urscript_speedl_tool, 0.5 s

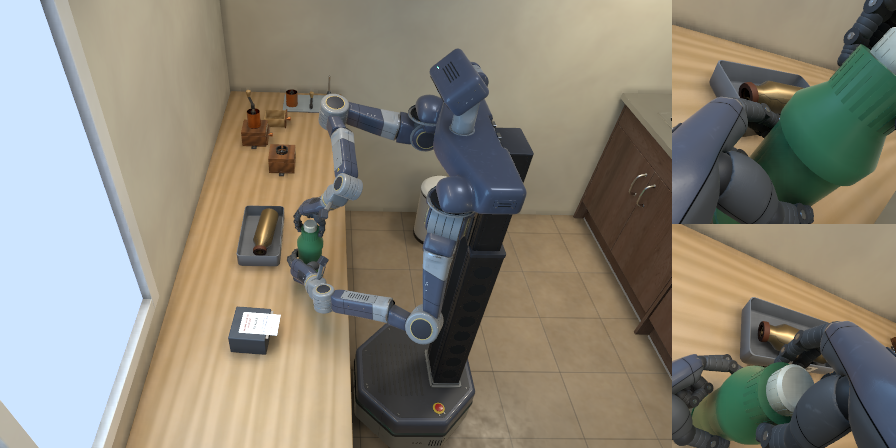R -46 1124 1197, 0 100 0, -91 0 42, 54, tips 15 11 124, 25 79 125, 6 79 125, -10 42 56, -22 42 51. L -46 1238 1190, 28 34 90, 96 0 -29, 71, tips 15 -6 124, 24 -92 125, 6 -92 125, -10 -43 56, -22 -41 51. Base. Camera 1346, 2 67 74, 100 -3 0

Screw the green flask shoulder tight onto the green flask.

speedl(in_tool([-0.001, 0.000, 0.000, 0.18, -0.06, -1.61]), a=5) # right
rq_move(57) # right
set_thumb([0.000, -0.014, 0.000]) # right
set_index([-0.001, 0.026, 0.000]) # right
set_middle([0.002, 0.030, 0.001]) # right
set_ring([0.000, -0.007, 0.011]) # right
set_little([0.001, -0.005, 0.013]) # right
speedl(in_tool([0.000, 0.000, 0.001, 0.00, 0.00, 0.00]), a=5) # left
rq_move(106) # left
set_thumb([0.000, 0.000, 0.000]) # left
set_index([0.000, 0.000, 0.000]) # left
set_middle([0.000, 0.000, 0.000]) # left
set_ring([0.000, 0.000, 0.000]) # left
set_little([0.000, 0.000, 0.000]) # left
set_base([0.000, 0.000, 0.000])
